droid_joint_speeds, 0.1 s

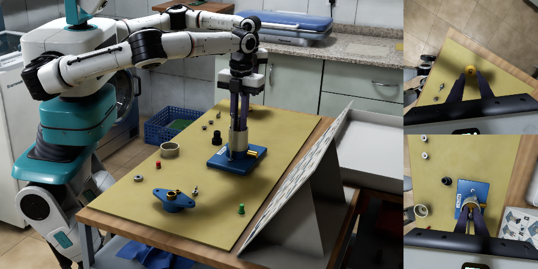R joints 111 7 -114 60 -62 84 -24, 561 -57 124, 0 0 -100, 94 -34 0, 17. L joints 99 46 -99 67 -83 90 -49, 566 362 80, 0 0 -100, 94 34 0, 35. Torso joints 320. Base. Camera 635 -1383 713, -13 90 -42, 99 14 1

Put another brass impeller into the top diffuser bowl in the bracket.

[0.00, 0.00, 0.00, 0.00, 0.00, 0.00, 0.00, 0.79, 0.00, 0.00, 0.00, 0.00, 0.00, 0.00, 0.00, 0.73, 0.000, 0.000, 0.000, 0.00]
